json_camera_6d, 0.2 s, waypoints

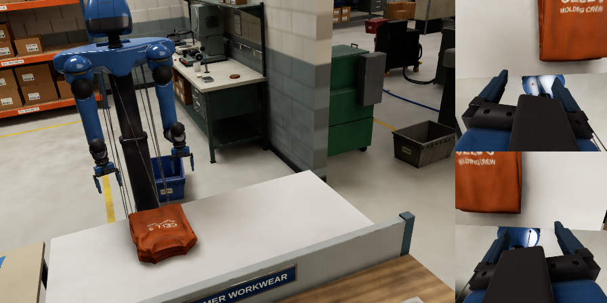R -597 182 1923, 21 95 24, -84 30 -45, 94. L -239 98 2028, 11 97 22, -99 13 -9, 94. Base. Camera 2022, -8 -89 -45
{"right": {"position": [-0.597, 0.182, 1.923], "rotation": [0.499, 0.106, -0.860, -0.841, 0.302, -0.450], "gripper": 0.094}, "left": {"position": [-0.239, 0.098, 2.028], "rotation": [0.114, 0.204, -0.972, -0.987, 0.130, -0.089], "gripper": 0.094}, "base": [0.000, 0.000, 0.000]}

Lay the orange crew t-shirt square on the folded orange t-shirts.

{"done": true}
